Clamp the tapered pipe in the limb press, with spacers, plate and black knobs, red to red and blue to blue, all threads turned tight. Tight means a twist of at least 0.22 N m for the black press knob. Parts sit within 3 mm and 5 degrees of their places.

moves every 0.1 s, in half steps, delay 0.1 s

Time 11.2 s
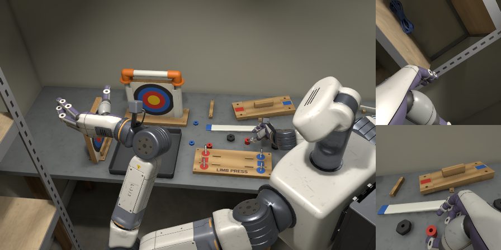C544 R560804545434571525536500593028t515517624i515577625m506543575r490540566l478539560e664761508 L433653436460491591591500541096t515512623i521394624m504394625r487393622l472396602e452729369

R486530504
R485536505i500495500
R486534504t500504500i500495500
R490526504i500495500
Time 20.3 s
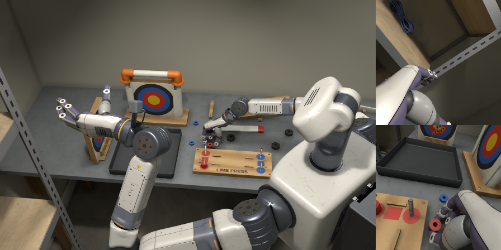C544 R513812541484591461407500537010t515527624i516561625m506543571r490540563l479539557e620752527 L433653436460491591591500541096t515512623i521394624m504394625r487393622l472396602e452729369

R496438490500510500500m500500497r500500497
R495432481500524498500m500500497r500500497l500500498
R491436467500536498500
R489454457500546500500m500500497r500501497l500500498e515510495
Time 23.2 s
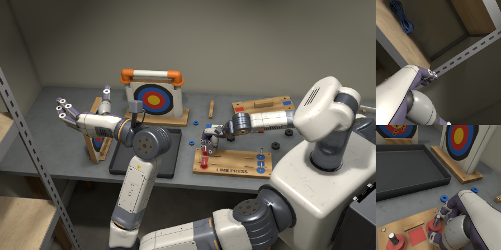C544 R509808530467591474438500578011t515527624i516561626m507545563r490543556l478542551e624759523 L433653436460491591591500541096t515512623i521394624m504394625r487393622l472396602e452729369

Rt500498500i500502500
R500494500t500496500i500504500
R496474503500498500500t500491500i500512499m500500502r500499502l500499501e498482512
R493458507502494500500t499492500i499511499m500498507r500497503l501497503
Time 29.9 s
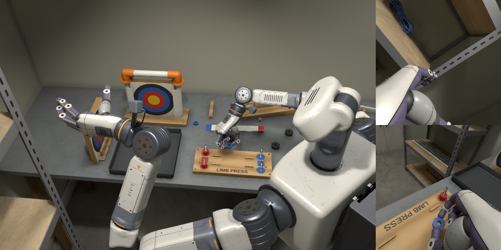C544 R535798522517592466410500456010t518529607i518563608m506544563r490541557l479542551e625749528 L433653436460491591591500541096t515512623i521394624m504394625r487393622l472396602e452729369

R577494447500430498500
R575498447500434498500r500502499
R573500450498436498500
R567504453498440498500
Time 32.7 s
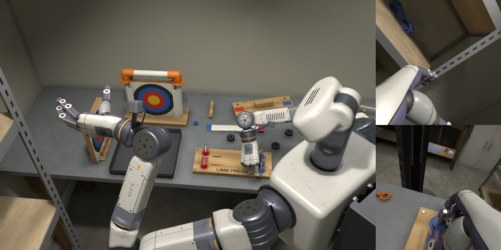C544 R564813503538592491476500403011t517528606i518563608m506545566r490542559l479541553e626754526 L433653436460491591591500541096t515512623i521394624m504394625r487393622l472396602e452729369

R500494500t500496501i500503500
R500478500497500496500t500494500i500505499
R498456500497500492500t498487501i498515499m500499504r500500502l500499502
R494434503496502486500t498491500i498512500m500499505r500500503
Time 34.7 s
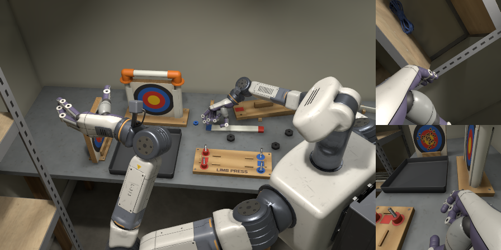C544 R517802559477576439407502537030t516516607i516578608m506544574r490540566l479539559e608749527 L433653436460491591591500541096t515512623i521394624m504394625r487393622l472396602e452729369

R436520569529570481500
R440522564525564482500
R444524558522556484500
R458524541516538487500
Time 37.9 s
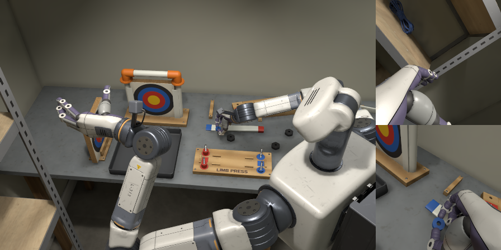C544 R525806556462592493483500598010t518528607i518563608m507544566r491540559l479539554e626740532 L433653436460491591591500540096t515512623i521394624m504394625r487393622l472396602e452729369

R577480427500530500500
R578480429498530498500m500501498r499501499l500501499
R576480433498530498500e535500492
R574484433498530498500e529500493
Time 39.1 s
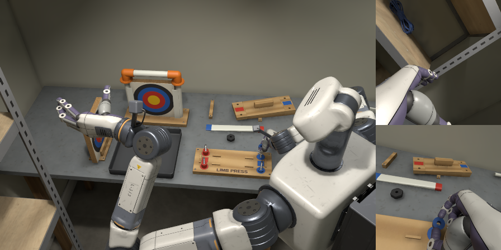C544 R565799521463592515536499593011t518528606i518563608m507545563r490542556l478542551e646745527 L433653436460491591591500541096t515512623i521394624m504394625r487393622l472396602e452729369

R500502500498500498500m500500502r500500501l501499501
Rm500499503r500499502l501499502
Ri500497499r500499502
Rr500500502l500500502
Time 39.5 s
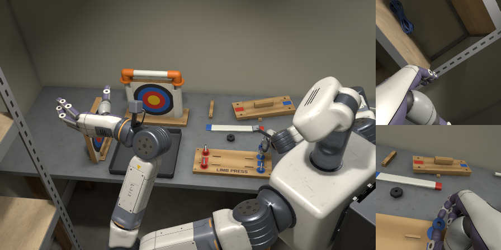C544 R565799521464592514536500593012t517527606i518562608m507544565r490542557l479541552e646745527 L433653436460491591591500541096t515512623i521394624m504394625r487393622l472396602e452729369

R502500502
R503502506
hold
R502504502
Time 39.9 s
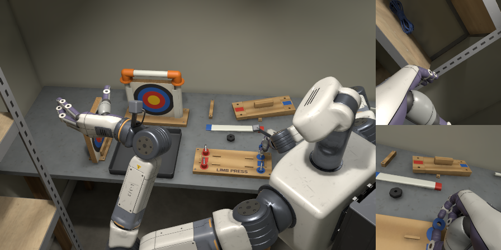C544 R565799522464592514536500593011t517527606i518562608m507544566r490542559l478541554e646744527 L433653436460491591591500541096t515512623i521394624m504394625r487393622l472396602e452729369

R502506500
R500510500
R500516500
R500524500
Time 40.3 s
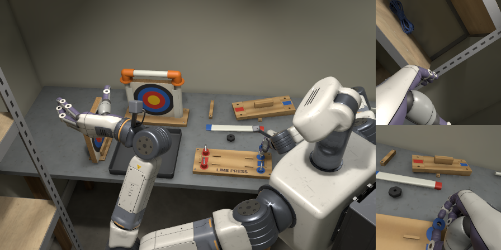C544 R565801522464592514536500593011t517527606i518562608m507544566r490542559l478541554e647745527 L433653436460491591591500541096t515512623i521394624m504394625r487393622l472396602e452729369

R500534500
R500544500
R500544500e493514495
R500536500e493508497
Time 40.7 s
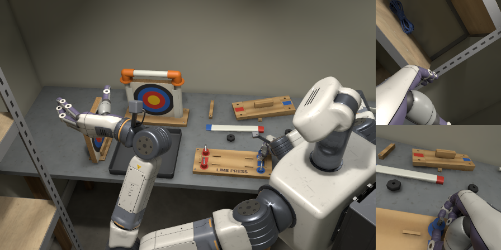C544 R565809522464592514536500593011t517527606i518562608m507544566r490542559l478541554e647748525 L433653436460491591591500541096t515512623i521394624m504394625r487393622l472396602e452729369

R500524500
R500514498
R500506500
hold
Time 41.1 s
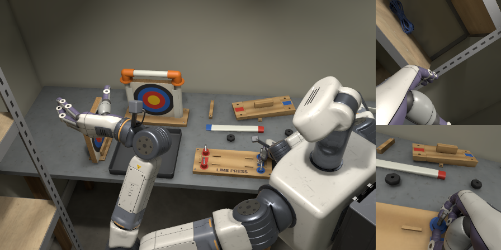C544 R565813522464592514536500593011t517527606i518562608m507544566r490542559l478541554e646749525 L433653436460491591591500541096t515512623i521394624m504394625r487393622l472396602e452729369

hold
Rt500501500i500498499m500500501
R500498500t501500500i500499500m500500501
Rt500498500i500502500m500500499
R500494500t499496500i499504500m500500499
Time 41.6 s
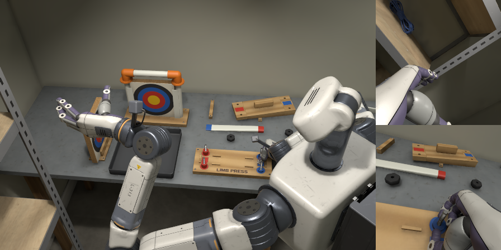C544 R565813522464592514536500593012t517526606i518562608m506544567r490542559l478541554e646749525 L433653436460491591591500541096t515512623i521394624m504394625r487393622l472396602e452729369

R500476500t499494502i500505500
R500456500t499497500i499507500m500500502r500500501l500500501
R500436500t500501500m500500505r500498503l500498503
R500424500m500500506r500499504l500499504e502470514
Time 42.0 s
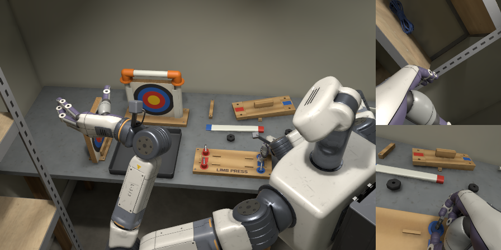C544 R565807522464592514536500593020t516521607i517569608m507544567r490542560l478541554e646748525 L433653436460491591591500541096t515512623i521394624m504394625r487393622l472396602e452729369

R500418500t501501500m500500506r500499504e498466514
R500414500r500499503l501499502e498466512
R500412500r500500502l501500501e498466512
R498412500m500500501r500500502l500500501e494468513
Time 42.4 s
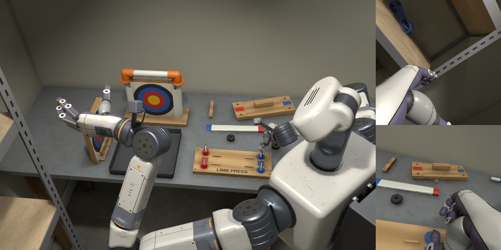C544 R565788522464592514536500593019t517523607i517571608m507544573r490540564l479539558e647741528 L433653436460491591591500541096t515512623i521394624m504394625r487393622l472396602e452729369

R498412500l500500501e490470512
R500416500e490466512
R500446500
R500478500
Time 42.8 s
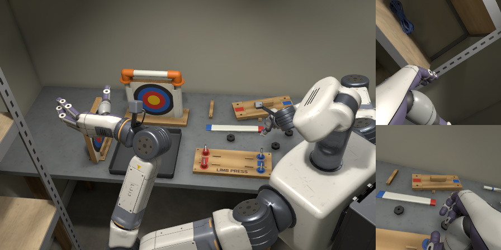C544 R565770522464592514536500593019t517523607i517571608m506544574r490541566l479539559e645734531 L433653436460491591591500541096t515512623i521394624m504394625r487393622l472396602e452729369

hold
hold
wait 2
R498500500
R500490500e498490500 L500490500e500490500
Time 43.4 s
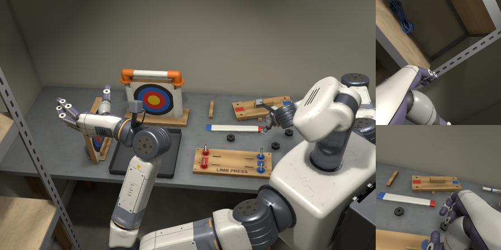C544 R565769522464592514536500593019t517523607i517571608m506544574r490541566l479539559e645732531 L433653436460491591591500541096t515512623i521394624m504394625r487393622l472396602e452729369

R500474500e500474500 L500474500e500474500
R500460500e500460500 L500460500e500460502
R500450500e498454500 L502450500e499452504
R500448500e498454500 L502448500e497450507
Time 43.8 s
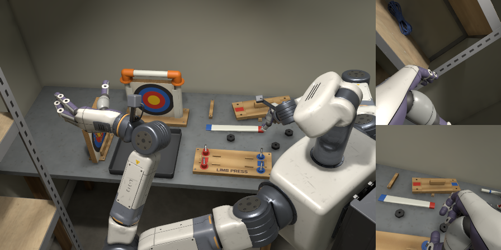C544 R565763522464592514536500593019t517523607i517571608m506544574r490541566l479539559e645727531 L433647436460491591591500541096t515512623i521394624m504394625r487393622l472396602e452724369

R500452500e500456500 L500452500e499454504
R500458500e500456500 L498458500e500458498
R500468500e502462500 L500468500e501466494
R500480500e502472498 L500482500e503478491
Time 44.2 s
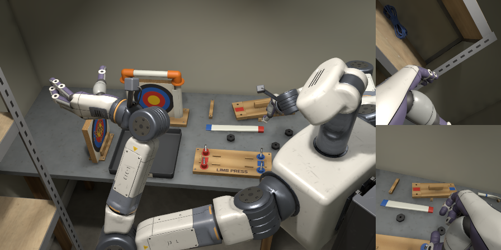C544 R565753522464592514536500593019t517523607i517571608m506544574r490541566l479539559e644718531 L433637436460491591591500541096t515512623i521394624m504394625r487393622l472396602e452714370

L500494500
hold
hold
hold
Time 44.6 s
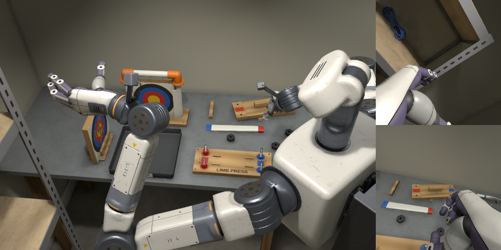C544 R565750522464592514536500593019t517523607i517571608m506544574r490541566l479539559e645714531 L433634435460491591591500541096t515512623i521394624m504394625r487393622l472396602e452711369

hold
B500500504
B500500515
B500500529
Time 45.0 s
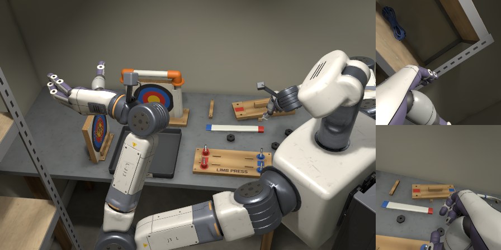C544 R565750522464592514536500593019t517523607i517571608m506544574r490541566l479539559e644714531 L433634435459491591591500541096t515512623i521394624m504394625r487393622l472396602e452711368

B500500542
B500500554
B500500563
B500500569
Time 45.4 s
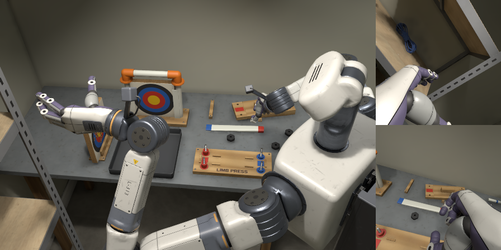C544 R550750518463592509524500597019t517523607i517571608m506544574r490541566l479539559e628714537 L430634416448491585586500552096t515512623i521394624m504394625r487393622l472396602e457711352

B500500572
B500500572
B500500568
B500500560
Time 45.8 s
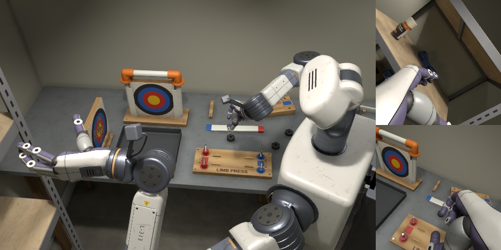C544 R526750507462592501503500600019t517523607i517571608m506544574r490541566l479539559e598714542 L431634381431491572572500569096t515512623i521394624m504394625r487393622l472396602e471711324

B500500550
B500500539
B500500527
B500500512
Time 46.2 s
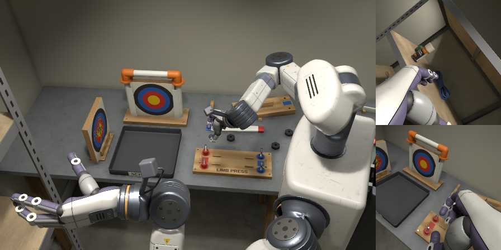C544 R510750495462592495487500599019t517523607i517571608m506544574r490541566l479539559e575714542 L436634355421491560561500580096t515512623i521394624m504394625r487393622l472396602e485711307

hold
hold
B498500501
B489497501
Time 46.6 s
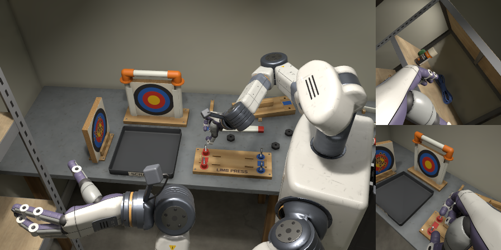C544 R508750494462592494485500599019t517523607i517571608m506544574r490541566l479539559e572714541 L437634353419491559559500581096t515512623i521394624m504394625r487393622l472396602e487711304

B475493501
B461491500
B450488500
B444486500
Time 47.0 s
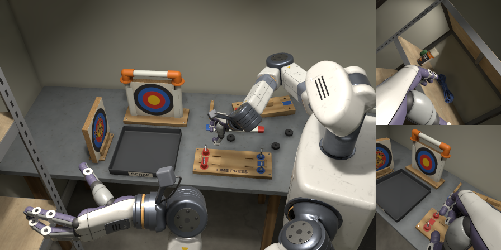C544 R517751492463593494484500599019t517523607i517571608m506544574r490541566l479539559e582714540 L445635351419492558559499581096t515512623i521394624m504394625r487393622l472396602e497711303

B444486500
B449488500
B456490501
B468492501
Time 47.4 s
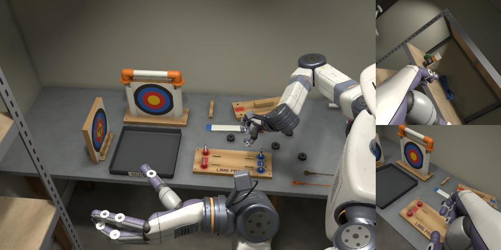C544 R544750489462592494485500599019t517523607i517571608m506544574r490541566l479539559e607714537 L474634348419491558559500581096t515512623i521394624m504394625r487393622l472396602e522711300

B481495500
hold
hold
hold
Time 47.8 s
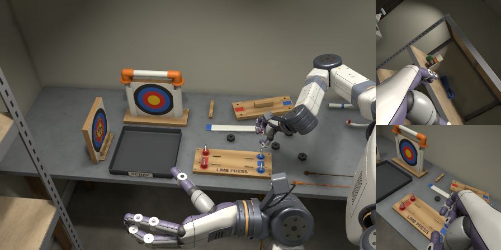C544 R554750488462592494484500599019t517523607i517571608m506544574r490541566l479539559e617714536 L484634346419491558558500581096t515512623i521394624m504394625r487393622l472396602e533711299

hold
hold
hold
hold
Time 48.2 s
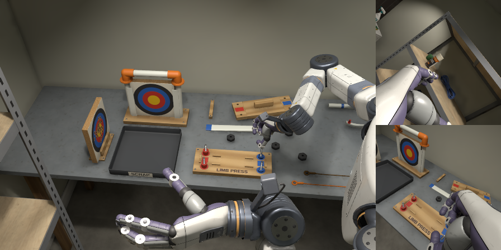C544 R552750488462592494484500599019t517523607i517571608m506544574r490541566l479539559e616714536 L481635346419491558558500581096t515512623i521394624m504394625r487393622l472396602e532711299

hold
hold
hold
Ri500500501m500500501
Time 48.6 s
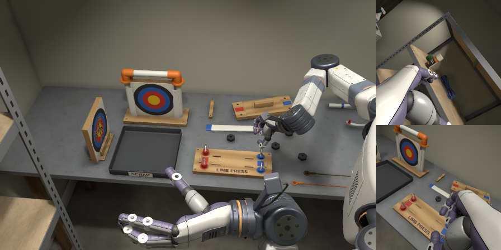C544 R552750488462592494484500599019t517523607i517571608m506544574r490541566l479539559e616714536 L482634347419491558558500581096t515512623i521394624m504394625r487393622l472396602e532711299

Rt501496506i500506508m499500508
Rt502485515i501518516m498510530
Rt501474517i502529515m499538547
Rt498471510i506527507m500560541
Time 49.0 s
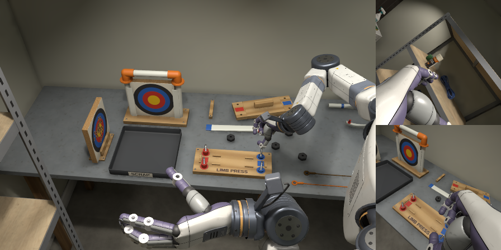C544 R553750488462592494484500599028t518518613i516578617m506544585r490541566l479539559e616714536 L482634346419491558558500581096t515512623i521394624m504394625r487393622l472396602e532711299

Rt498479502m501546522
Rt497490499i505506499m502527503
Rt498496499m501512499
hold
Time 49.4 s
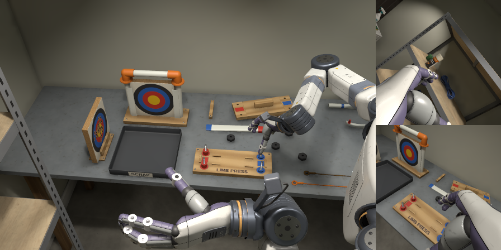C544 R552750488462592494484500599096t516489623i522605624m506599626r490541566l479539559e616714536 L482634346419491558558500581096t515512623i521394624m504394625r487393622l472396602e532711299

hold
Rm500501500
Rt500504501i500498501m500497500
R499510518500502502500t500517501i500488501m500487500
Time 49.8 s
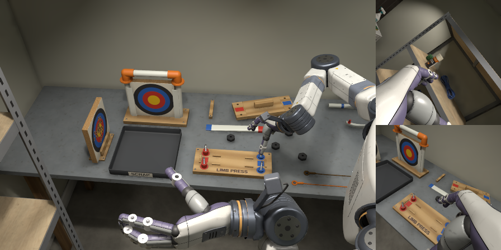C544 R552750488462592494484500599096t515488623i524606624m506606625r490541566l479539559e616714536 L482634346419491558558500581096t515512623i521394624m504394625r487393622l472396602e532711299

R497526541501504504500
R496540565499506508500t500513500i500488500m500488500
R497548580498508514500t500505500i500489500m500488500
R496554588497508521500t500505500i500499500m500499500
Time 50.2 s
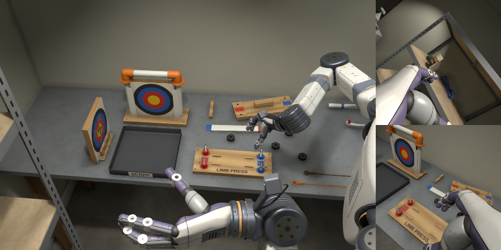C544 R551757498458591495488500599072t515505624i524592625m506592625r490541566l479539559e625714538 L482634346419491558559500581096t515512623i521394624m504394625r487393622l472396602e532711299

R496556588498510523500t500510500i500498500m500497500r500500499l500500499
R496556588498510523500t500504500i500496500m500495500r500499500l500500501
R494556588500508522500i500496500m500495500
R492554588500508514500i500496500m500495500r500500501
